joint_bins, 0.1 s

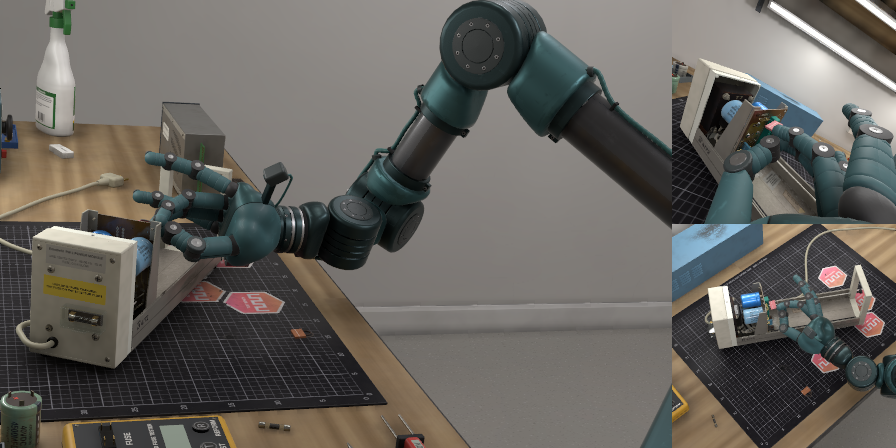R joints 93 55 108 -81 -36 -11, 259 -685 121, 76 -65 7, -59 -63 50, 0, tips 0 -3 142, 35 74 146, 12 -6 141, -12 3 145, -35 74 146. Camera 1244 1 521, -86 -40 -30, -45 89 11

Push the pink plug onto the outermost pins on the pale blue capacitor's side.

128 122 130 140 132 144 0 128 126 129 128 129 127 128 129 129 128 129 128 128 129 127
